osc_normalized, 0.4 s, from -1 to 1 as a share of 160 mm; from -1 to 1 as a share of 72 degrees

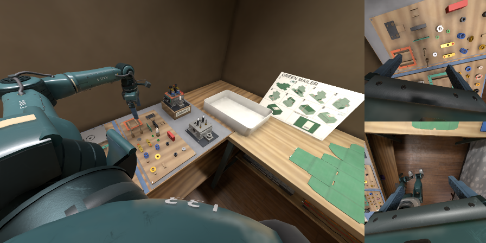R 367 -310 493, 0 0 -100, 0 -100 0, 110. L 366 575 180, 0 -1 -100, -67 -74 1, 110. Base. Head 38 42. Camera 95 52 580, 58 46 -67, 62 -79 0

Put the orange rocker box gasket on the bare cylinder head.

[0.000, 0.000, 0.000, 0.000, 0.000, 0.000, -1.00, 0.010, 0.503, -0.318, -0.005, -0.001, 0.266, -1.00, 0.000, 0.000, 0.000, 0.000, 0.000]
